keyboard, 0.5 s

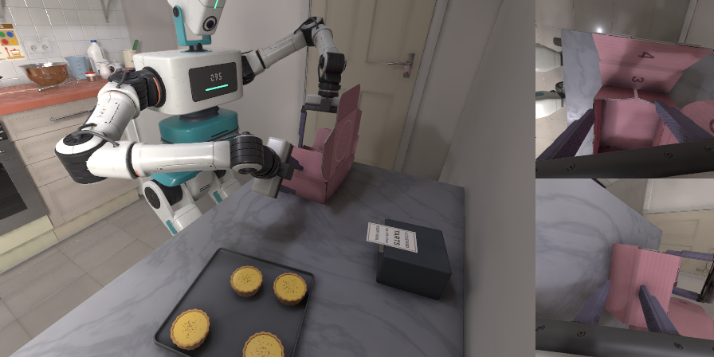R 69 366 630, 43 60 67, 32 -80 51, 56. L 171 358 829, -10 98 -15, 96 6 -29, 117. Base. Camera 1242, 0 50 87, 100 1 0

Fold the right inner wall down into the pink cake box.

R> d21 r7 w33 k10 j7
